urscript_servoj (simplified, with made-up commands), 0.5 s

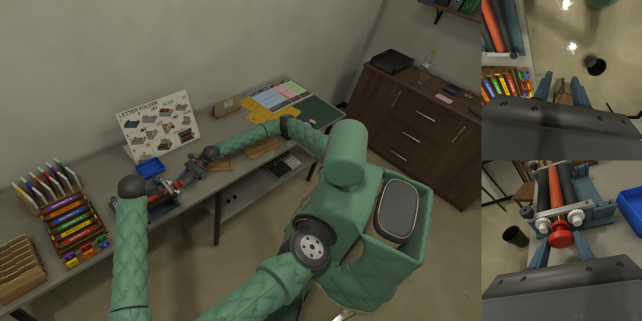R joints 61 43 -77 111 -106 30 -8, 749 30 861, 30 81 -50, 94 -35 0, 46. L joints 102 74 -88 122 -80 100 -73, 611 406 1104, -1 0 -100, -85 53 1, 36. Torso joints 635. Base. Camera 107 756 2052, 29 -63 -72, -86 -50 9
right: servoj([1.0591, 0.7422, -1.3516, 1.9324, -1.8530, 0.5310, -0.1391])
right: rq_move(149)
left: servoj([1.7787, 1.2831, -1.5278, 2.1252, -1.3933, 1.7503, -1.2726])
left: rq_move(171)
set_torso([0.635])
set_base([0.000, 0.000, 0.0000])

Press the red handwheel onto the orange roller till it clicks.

right: servoj([1.0548, 0.7306, -1.3496, 1.9260, -1.8782, 0.5337, -0.1151])
right: rq_move(172)
set_base([0.000, 0.000, -0.0001])
